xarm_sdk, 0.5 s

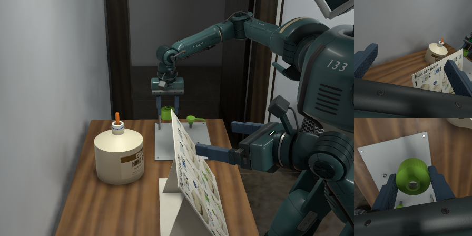R 387 -481 176, -1 0 -100, 98 -19 -1, 50. L 440 195 437, 60 -78 -19, -80 -60 -2, 110. Base. Camera 694 850 821, -22 -87 -44, -97 24 1
right.set_servo_cartesian([387.1, -481.3, 176.1, -179.5, 0.2, 78.8])
right.set_gripper_position(385)
left.set_servo_cartesian([440.1, 194.9, 436.8, -174.4, -79.0, -58.4])
left.set_gripper_position(850)
base.move(0.0, 0.0, 0.0)

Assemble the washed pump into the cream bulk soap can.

right.set_servo_cartesian([488.8, -447.4, 231.7, -179.6, 0.0, 99.6])
right.set_gripper_position(308)
left.set_servo_cartesian([440.2, 195.0, 436.8, -174.4, -79.0, -58.4])
